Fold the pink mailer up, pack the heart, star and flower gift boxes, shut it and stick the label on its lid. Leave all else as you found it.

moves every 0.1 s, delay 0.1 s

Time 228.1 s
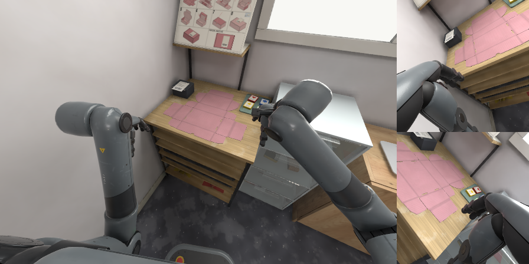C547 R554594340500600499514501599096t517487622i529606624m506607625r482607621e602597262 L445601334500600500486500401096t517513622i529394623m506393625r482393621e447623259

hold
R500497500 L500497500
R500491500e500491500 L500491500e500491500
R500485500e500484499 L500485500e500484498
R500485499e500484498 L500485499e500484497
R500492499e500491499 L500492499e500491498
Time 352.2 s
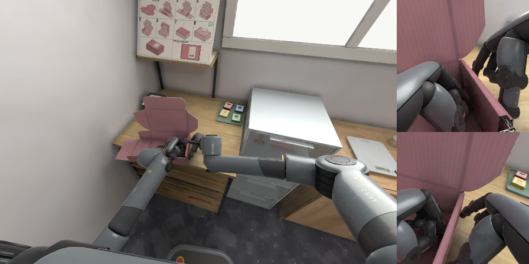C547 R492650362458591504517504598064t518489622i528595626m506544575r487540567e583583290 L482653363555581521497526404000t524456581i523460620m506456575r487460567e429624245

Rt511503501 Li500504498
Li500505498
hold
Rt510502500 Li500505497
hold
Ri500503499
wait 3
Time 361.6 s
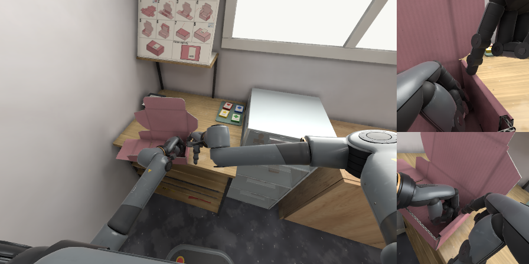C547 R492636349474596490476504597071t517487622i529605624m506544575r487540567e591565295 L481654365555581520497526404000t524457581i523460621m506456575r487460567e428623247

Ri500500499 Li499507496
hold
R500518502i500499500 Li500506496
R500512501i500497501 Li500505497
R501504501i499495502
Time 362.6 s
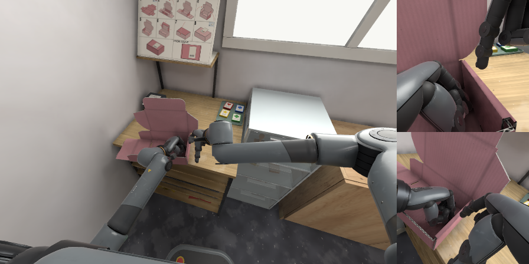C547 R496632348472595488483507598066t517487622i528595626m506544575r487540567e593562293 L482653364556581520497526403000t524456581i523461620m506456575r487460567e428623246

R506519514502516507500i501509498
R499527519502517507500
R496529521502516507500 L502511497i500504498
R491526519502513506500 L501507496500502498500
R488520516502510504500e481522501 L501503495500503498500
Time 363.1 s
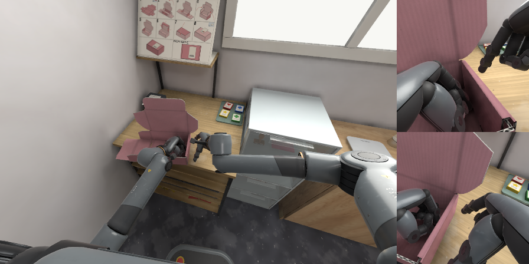C547 R496645357457590502514504599071t517487622i529605624m506544575r487540567e590579289 L482654363556581519496525403000t524456581i523461620m506456575r487460567e428623246

R486513511501506502500e482512504 L500498495500503498500
R485506507 L501494496501503498500
R490502503 L503492498
L506493498i500499501
R499501498 L508495498500501499500i500497502
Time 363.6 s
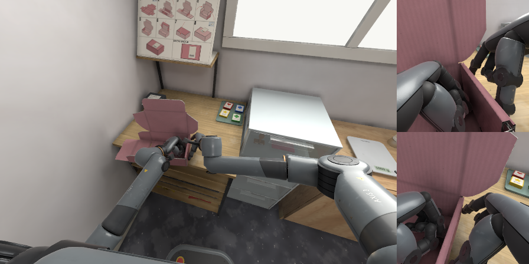C547 R491648361456590506519503598072t514486621i529605624m506544575r487540567e584582290 L482651361557580517493526404000t524457581i523463619m506456575r487460567e425622245

R501501496500501500500t504501501 L509497497500502499500
R505501491500503500500 L514497493500503499500i500497501
R510501486500504501500t505501501 L519497489500505499500i500497501
R513502483500505501500t506501501 L522498486500506499500
R513502483500506500500t506501501i500501500 L522498486500507499500
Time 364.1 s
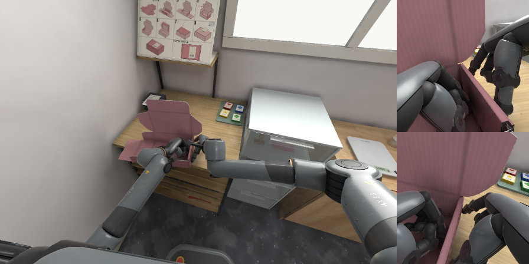C547 R497648356456590508526504597072t514487621i529605624m506544575r487540567e590584286 L488651357558581513486525404000t524456581i523462619m506456575r487460567e424622244

R512501483500506500500t506501501e511503491 L522498486500507499500
R511501484500505500500t506501501e512501491 L521498487500506499500
R506502489500503500500t507501501e506502494 L516498490500504499500
R502501493500502500500t507502501e503501497 L509498495i500498502
R506498493 L498498500500501498500
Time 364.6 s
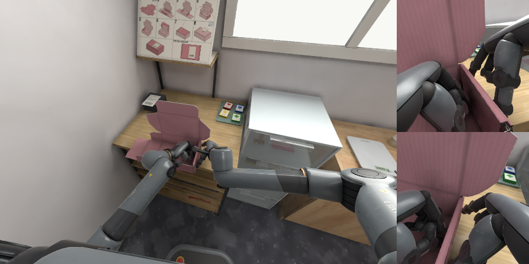C547 R503648350458590512534503594071t516487622i529605624m506544575r487540567e595584282 L494651352559581508478526406000t524456581i523462619m506456575r487460567e423622244

R511494491 L486497503500501499500
R510481489500498499500t502500500 L472491506500501502500
R505467488499496498500t496499500e514479500 L463484508500501505500i500497501
R492461488498492495500e504473511 L457481509499501506500i500495502
R478464490496489492500t496499500e491474521 L453481511499502506500
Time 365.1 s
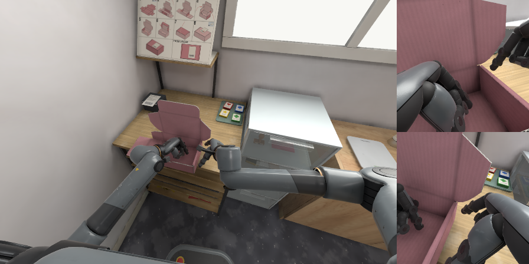C547 R506636344460591509528503596071t519487622i529605624m506544575r487540567e601576282 L479645355555583507475524406000t524456581i523455623m506456575r487460567e410617247

R466476494494488490500e475480529 L451484514499502505500i500498501
R459488497492488489500i500501500e463484533 L450488517500501504500
R456494498492487488500e456486532 L450492519500501504500
R459495498493488489500e456488526 L451494520500501503500
R475497498496493493500e472492515 L451495521500501502500e486484513
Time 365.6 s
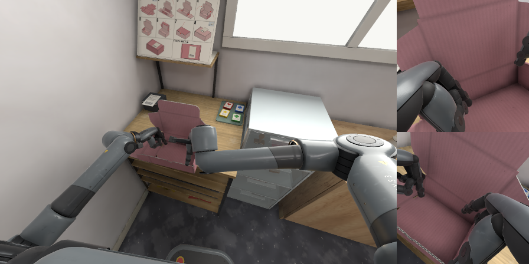C547 R486628341479597489507513599071t517487622i529605624m506544575r487540567e582567297 L452639364548587505471522407000t524456581i524452624m506456575r487460567e396605253

L450496520500500503500
L451495520500500503500
L455494519500501503500
L472497512
L490500504
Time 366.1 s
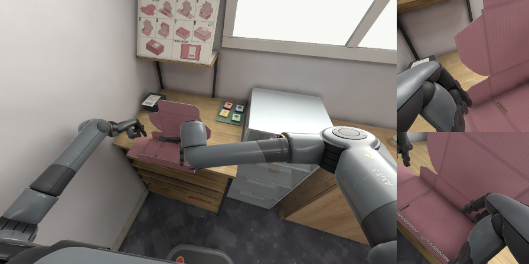C547 R484628340482597488505514599071t517487622i529606624m506544575r487540567e580567298 L428637374545589505469521407000t524456581i524452624m506456575r487460567e391599261

hold
hold
hold
hold
R499499500 L500500499
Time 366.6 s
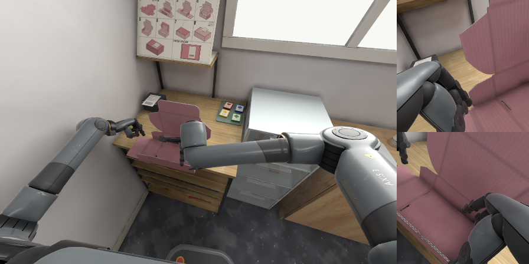C547 R484628340481597488505514599071t517487622i529606624m506544575r487540567e580567298 L428637374545589505469520407000t524456581i524452624m506456575r487460567e391599261

R500499499 L500499498
hold
hold
hold
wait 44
R496518498 L503505514
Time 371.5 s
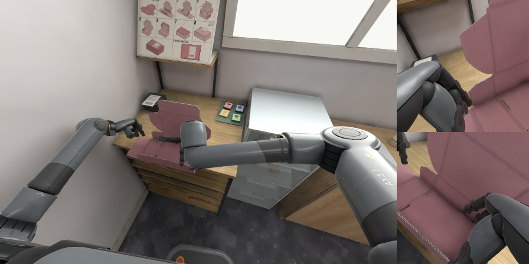C547 R484628340481597488505514599071t517487622i529606624m506544575r487540567e580567298 L428637374545589505469520407000t524456581i524452624m506456575r487460567e391599260

R493537496500502500500 L506510528500501500500
R492545496 L508512535500502500500
R493542497500502500500e487520497 L509512533500502500500
R495532497e490514497 L515509521
R498522498e495510497 L521506508501501501500
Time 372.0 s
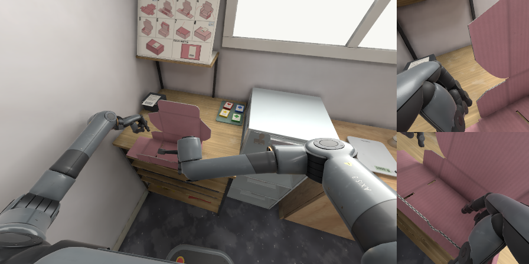C547 R480645338481597488508514599071t517487622i529606624m506544575r487540567e575576297 L431641387545589503467520408000t524456581i524453624m506456575r487460567e398599274

R500519499e497509497 L521504494501502501500
R501517500e497508497 L517501484501502502500
R501513499 L509500474503502505500
L503500468506501507500
R501511501i500498501 L507500467509500505500
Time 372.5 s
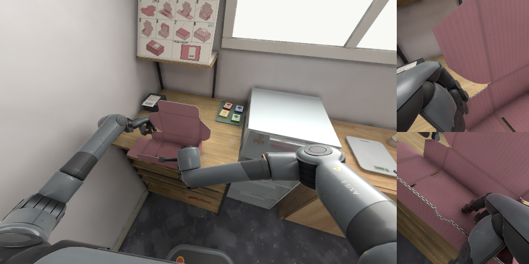C547 R479653339481598492508510599072t517487622i529607623m506544575r487540567e572580297 L440643381540591506463522410000t524456581i524452624m506456575r487460567e396602268

L517500469512499502500
Ri500497501 L529499476515500498500
Ri500496501 L533501485517500495500
L531502496517500494500i500502499
L528503504516499494500
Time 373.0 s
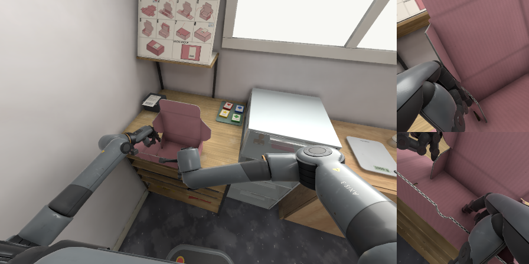C547 R480653340481598492508509599072t517487622i529606623m506544575r487540567e572580296 L451643369541586530465545418000t524456581i523453624m506456575r487460567e400610249

Ri500497501 L524503509513497495500
Ri500497501 L519503511509496496500
L513502508505497498500
L504501503501499500500
Ri500496501 L488499496493502503500i500498501m500499500
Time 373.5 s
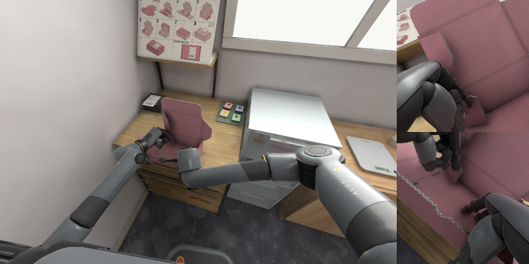C547 R480653340481598493509509599071t517487622i529606623m506544575r487540567e573580296 L460643372545576547473561426000t524456581i523455623m506457575r487460567e408615247

L475495490487505506500
L472487488484504508500
L474480488483501510500
L475478484484499510500i500501500
L473479479485498510500
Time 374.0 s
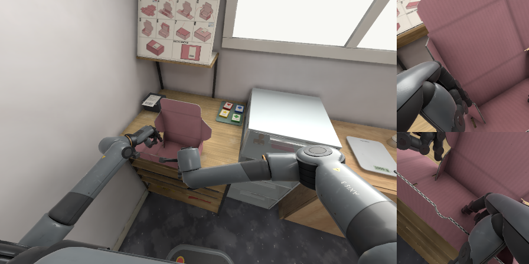C547 R480653340481598493509509599071t517487622i529605624m506544575r487540567e573580296 L449638366537589527464541416000t524456581i523453624m506456575r487460567e398608248

Ri500496501 L470486471487499509500i500501500
L468493465490500507500
L468498461492500506500e485482467
L468500461493499506500
L469501461493500506500
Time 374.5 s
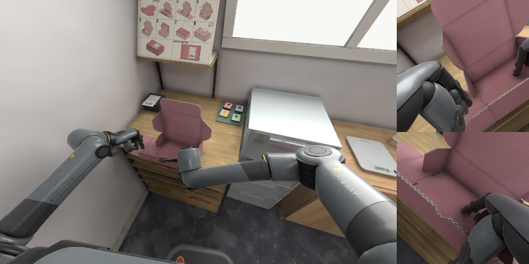C547 R480653340480598493509509599071t517487622i529605624m506544575r487540567e573580296 L433631348523597508461517409000t524456581i523453624m506456575r487460567e387597238

L471501464494500505500
Ri500495501 L482502478496500503500
L493502493
hold
hold
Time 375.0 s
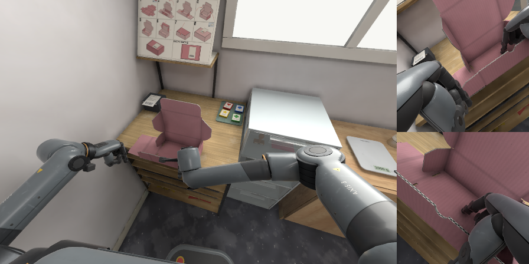C547 R480652340480598493509509599071t517487622i529605624m506544575r487540567e573580296 L421631333516599501461507408000t524456581i523453624m506456575r487460567e384590224

Ri500496500
Ri500497500
Ri500498500 L499501502
Ri500498500 L499501503
Ri500499500
Ri500499500
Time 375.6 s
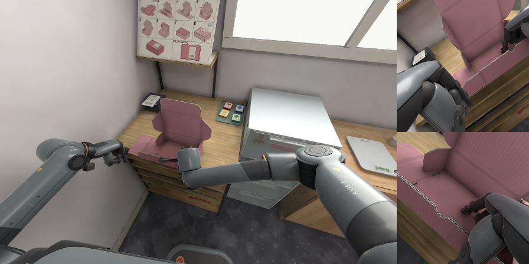C547 R480653340480598493509509599071t517487622i529605624m506544575r487540567e572580296 L421631333516599501461507408000t524456581i523453624m506456575r487460567e384590225

hold
Ri500500499
hold
Lt500499505i501493502
Ri500500499 Lt498506526i502474505
Ri500500499 Lt495529541i504460504
Ri500500499 Lt494553533i505454498
Lt496547515i504466495
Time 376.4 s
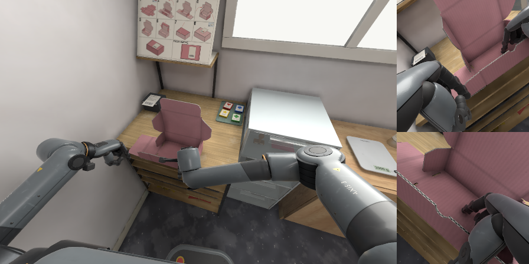C547 R480653340480598492508509599072t517487622i529607623m506544575r487540567e573580296 L421631333516599501461507408017t520472616i526421629m506456575r487460567e384590225

Ri500501499 Lt498529501
Lt499512498
Ri500501499
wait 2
Ri500501499
hold
Ri500501499
Ri500501499
Ri500501499
Ri500501499
Ri500501499
Ri500501499
Ri500501499
Ri500501499 L500502501
R501511499i500501499 L501515501498503503500
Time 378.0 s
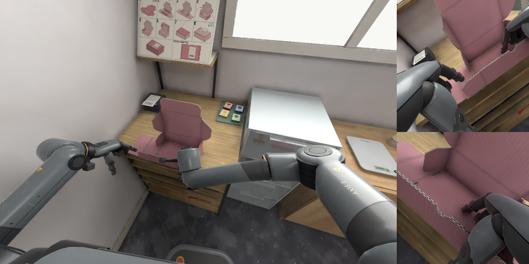C547 R480653339480598492508510599072t517487622i529608623m506544575r487540567e573580296 L421631333516599501461507408071t517513622i529395624m506456575r487460567e384590225

R501514499i500501499 L502530501497505506500
L503531510497505506500
L504522521498504504500
R501513500494500499500 L508511527
L514504528
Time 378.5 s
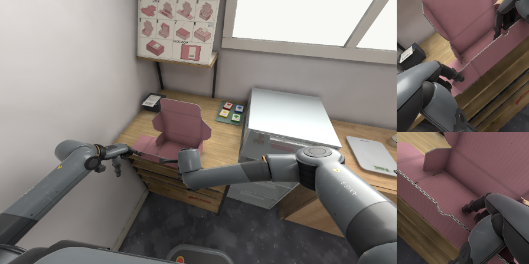C547 R480653340480598493508508599073t517487622i529608622m506544575r487540567e573581296 L423642338508600496454500411071t517513622i529395624m506456575r487460567e384593236

Ri500500499 L521500524
L526500518
L529501508i500497499
Ri500500499 L530501499i500497499
Ri500500499 L527501490i500497499
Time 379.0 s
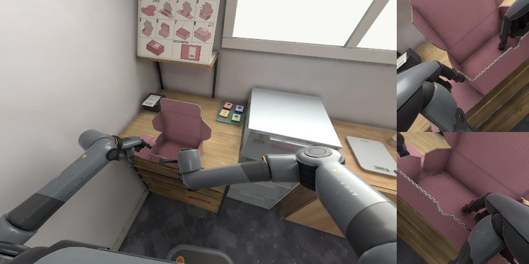C547 R479653340480598494509508599072t517487622i529608623m506544575r487540567e573581296 L436642346508600496454500411071t517513622i529396624m506456575r487460567e387598245

Ri500499499 L522502484
L515503483
L509502485
L504502490
L500502498i500501500
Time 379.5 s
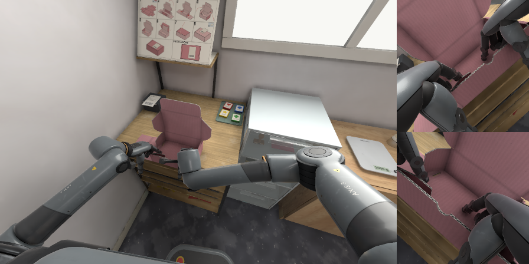C547 R479653340480598494508508599072t517487622i529608623m506544575r487540567e573581296 L445642338508600496454500411072t517513622i529393623m506456575r487460567e388599239

L489502515
L475501530
Ri500499500 L463501526i500501501
Ri500499500 L455502512500500499500
L462506498505500495500
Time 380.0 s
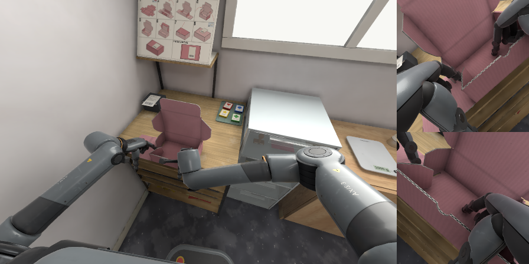C547 R479653339480598494508508599072t517487622i529607623m506544575r487540567e573581296 L433642345508600496454500411072t517513622i529394623m506456575r487460567e385595242

R500513499 L474511490510499491500
R501513499 L482514488513498489500
L486514490513498489500
L488514491513498489500e512505471
L489515491512498488500e513506475
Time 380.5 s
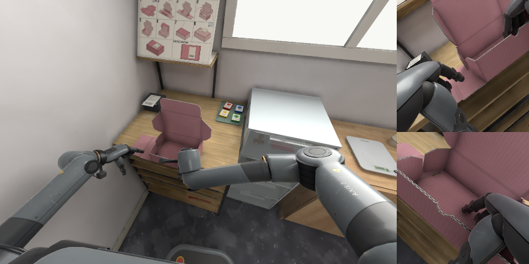C547 R479653340480598494509508599072t517487622i529607623m506544575r487540567e573581296 L421647340525595517458526413071t517513622i529395624m506456575r487460567e388596224

L489515490512498488500
L489514491512498489500
L492510495509499492500
hold
hold
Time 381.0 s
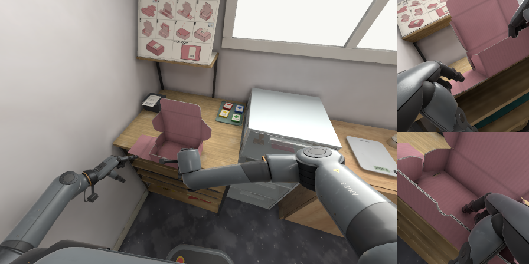C547 R480653340480598494509508599072t517487622i529608623m506544575r487540567e573581296 L417653336540584536468550419071t517513622i529395624m506456575r487460567e396601217

hold
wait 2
Ri500500499
L500502503
hold
hold
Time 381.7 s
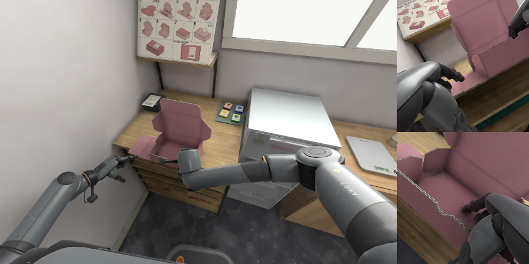C547 R479653340480598494509508599072t517487622i529608623m506544575r487540567e573581296 L417653336541584536468550420071t517513622i529395624m506456575r487460567e397601217

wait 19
Ri500499499
hold
hold
hold
hold
L502509498507498497500
L503517496513496494500
L503527498513496494500
L504533504509497496500
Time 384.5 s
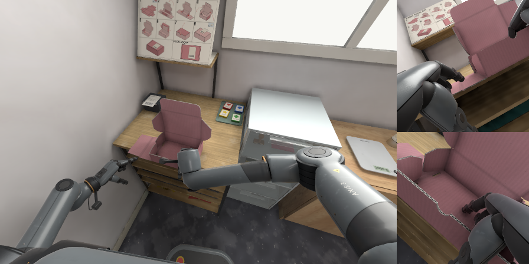C547 R479653340480598494509508599072t517487622i529608623m506544575r487540567e573581296 L418657335543577548474561426071t517513622i529395624m506456575r487460567e404607215

L506534512505499497500
L506529518
L507516524
L507503527e494504519
L505490522498500501500e488498510
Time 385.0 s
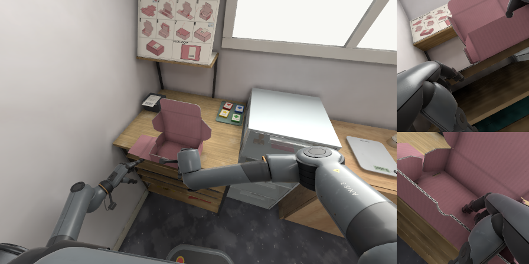C547 R479653340480598494509508599072t517487622i529608623m506544575r487540567e573581296 L422669345545571554477567430071t517513622i529395624m506456575r487460567e414617227

L503480515496501501500
L505474512492504500500
Ri500498500 L507474512487507499500i500497499
L510475512484508499500
Ri500496501 L513476512483508499500i500496499
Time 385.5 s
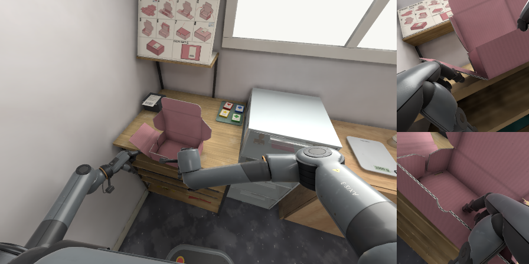C547 R480653340480598494509508599073t517487622i529610622m506544575r487540567e573581296 L426657351549579536470554421071t517513622i529396624m506456575r487460567e399609231

L516478512484507499500e469475525
Ri500495501 L516480512486506500500
L516477509489504500500
Ri499495501 L515472507492502500500
Ri499495501 L513468505496500500500
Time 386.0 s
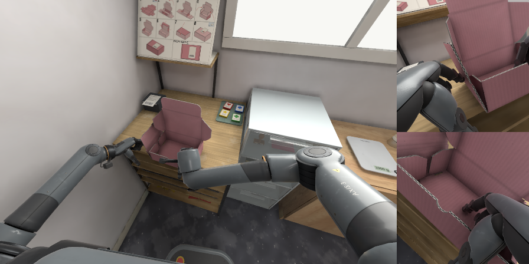C547 R480653340480598494509508599073t517487622i529609622m506544575r487540567e573581296 L435643354552584512463535414070t517513622i529396624m506456575r487460567e387597243

Ri499494501 L512468502499498500500i500496498
L516478499501495500500
L522491497503494500500
Ri499494502 L526503496503496499500
L528511496502498499500i501493497
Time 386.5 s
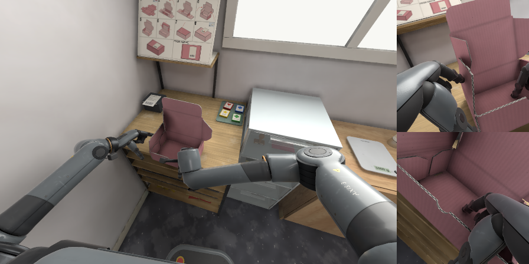C547 R480653340480598494509508599073t517487622i529608622m506544575r487540567e573581296 L443634354551584518471536411070t517513622i529398625m506456575r487460567e386596239

L522517499500500500500i501492497
R500513497 L516520502497501500500
L509519504494501500500
R501509497i499494501 L505517503493501500500
R502490498493500499500i499494502 L502511503495501500500
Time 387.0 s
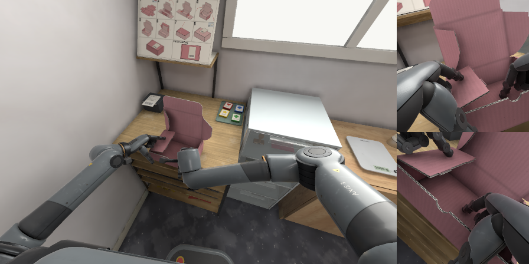C547 R480653340480598493509508599073t517487622i529608622m506544575r487540567e573581296 L451641353551585513471531410073t517513622i529392623m506456574r487460567e390601242

R503467499494502499500e506480507 Li500499500
R501449501496503500500i500499500e507473509 Li500499500
R498447502498503502500i501505498e507476507 L499505500i500501500
R486459501499502508500i501507498 Li500502501m500500503
R474474500500503514500 Li500502501m500500504
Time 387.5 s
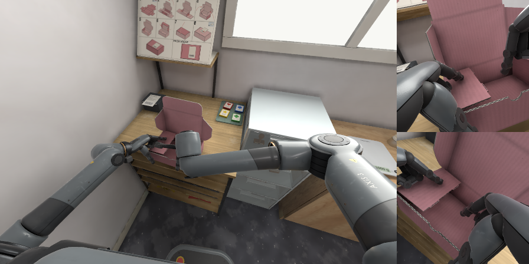C547 R478631339474596490512513598069t517487622i529601625m506544575r487540567e576571299 L451641353551585512471530409072t517513622i529393623m506456572r487460567e390600242

R466487498500503518500
R466495498501503518500 Li500502501m500500505
R478499500501502511500e494511497
Re498501500 Li500503501m500499505
hold
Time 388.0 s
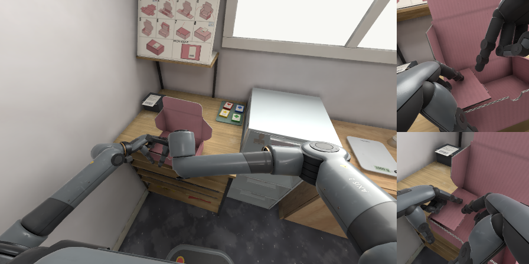C547 R464627339453588493513515598071t517487622i529605624m506544575r487540567e573577297 L451641353551585512471530409071t517513622i529393623m506457574r487460567e390600242

Li500503501m500499505
hold
L500506500
Lm500499504
R500501502
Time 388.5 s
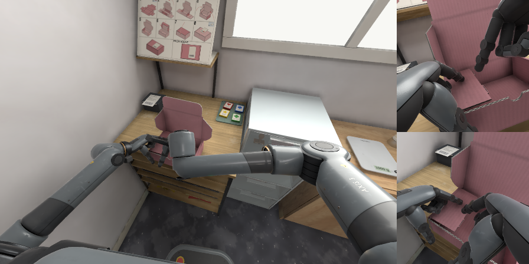C547 R464627339453588493513515598071t517487622i529605624m506544575r487540567e573577297 L451641353551585512471530409071t517513622i529395624m506457575r487460567e390601242

hold
hold
Lm500500503
hold
Lm500500502
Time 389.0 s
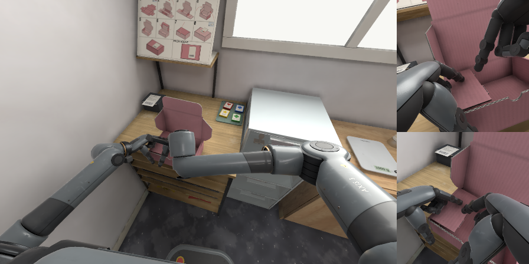C547 R464627339453588493513515598071t517487622i529605624m506544575r487540567e573577297 L451641353551585512471530409071t517513622i529395624m506456575r487460567e390601242

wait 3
Li500500499
L499506500499500500500m500500502
hold
hold
Li500499501m500500502
